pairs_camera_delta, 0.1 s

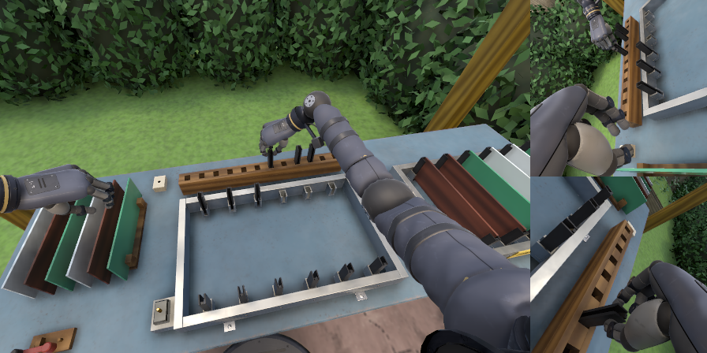R 19 -78 768, -10 44 89, -98 13 -18, 5, tips 15 33 124, 16 62 125, 7 43 74, -10 40 66, -21 39 59. L -357 62 495, -4 40 92, -82 51 -25, 18, tips 15 -31 124, 24 -63 125, 6 -63 126, -10 -40 66, -21 -39 60. Base. Camera 660, 0 -65 -76

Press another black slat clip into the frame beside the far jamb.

R: position x=+0 y=+0 z=+0 grip=-3 thumb thumb_x=+0 thumb_y=+2 thumb_z=+0 index index_x=+0 index_y=-3 index_z=+0 middle middle_x=+0 middle_y=+0 middle_z=-1 ring ring_x=+0 ring_y=+0 ring_z=+0 little little_x=+0 little_y=+0 little_z=+0 | L: position x=+0 y=+0 z=+0 grip=+1 thumb thumb_x=+0 thumb_y=+0 thumb_z=+0 index index_x=+0 index_y=+0 index_z=+0 middle middle_x=+0 middle_y=+0 middle_z=+0 ring ring_x=+0 ring_y=+0 ring_z=+0 little little_x=+0 little_y=+0 little_z=+0 | base forward=+0 left=+0 turn_left=+0.0
